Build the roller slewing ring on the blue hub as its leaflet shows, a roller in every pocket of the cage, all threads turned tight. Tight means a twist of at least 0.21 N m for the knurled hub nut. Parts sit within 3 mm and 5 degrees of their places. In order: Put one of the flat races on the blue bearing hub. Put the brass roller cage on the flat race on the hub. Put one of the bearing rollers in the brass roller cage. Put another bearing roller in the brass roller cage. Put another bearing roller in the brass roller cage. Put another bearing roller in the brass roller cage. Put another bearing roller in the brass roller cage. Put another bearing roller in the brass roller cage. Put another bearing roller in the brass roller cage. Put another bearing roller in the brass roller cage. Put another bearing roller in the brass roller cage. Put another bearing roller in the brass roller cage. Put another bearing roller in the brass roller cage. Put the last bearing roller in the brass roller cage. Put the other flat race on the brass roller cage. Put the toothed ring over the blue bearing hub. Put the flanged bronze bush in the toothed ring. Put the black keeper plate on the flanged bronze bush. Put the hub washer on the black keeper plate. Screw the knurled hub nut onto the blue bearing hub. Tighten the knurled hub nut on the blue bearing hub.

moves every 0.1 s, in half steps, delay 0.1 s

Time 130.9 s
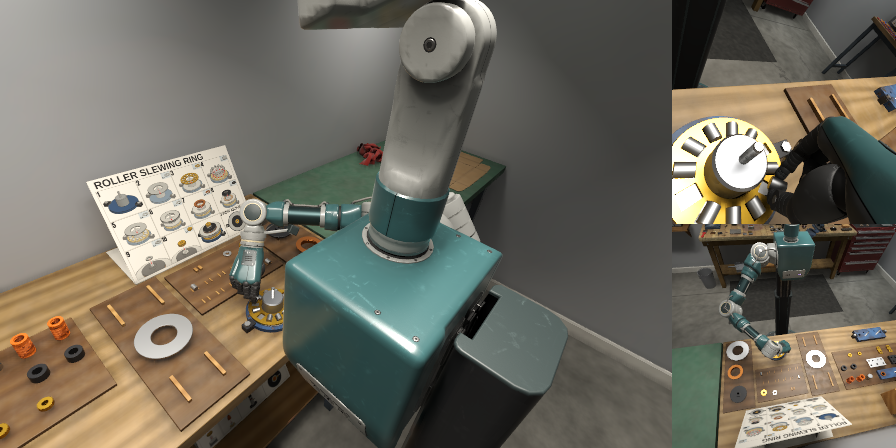C534 R467676410501600499497499400002t515535624i516560626m507544567r490541560l479540554e543619430

hold
hold
R499506497500502500500
R496514499500504500500
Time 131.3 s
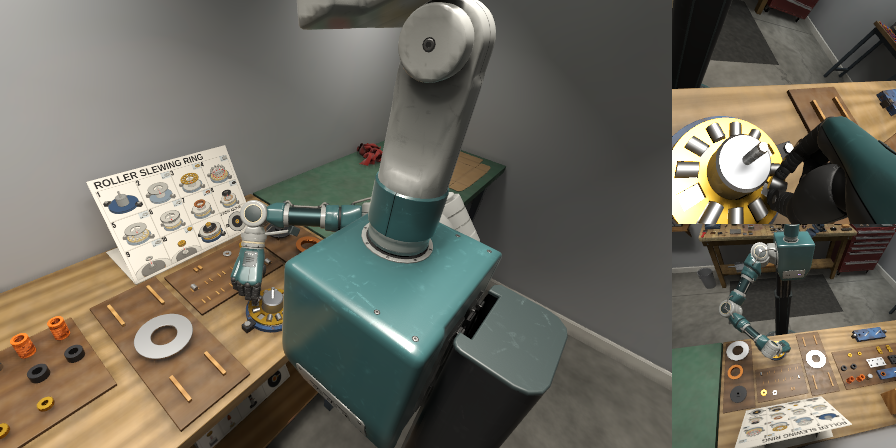C534 R467676410502600499498499400002t515535624i516560626m507544567r490541560l479540554e543619430

R496514499500504500500
R499508497
R505502497
R509500497501500498500
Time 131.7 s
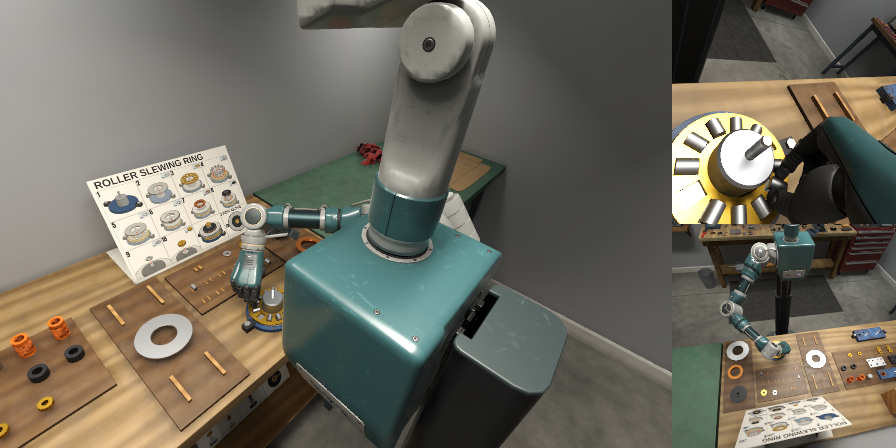C534 R467679411502600499496499400002t515535624i516559626m507544567r490541560l479540554e543620430

R505500497499500489500
R499502497500500481500t502505498r500501499
R494502498501500477500
R494504498500500479500
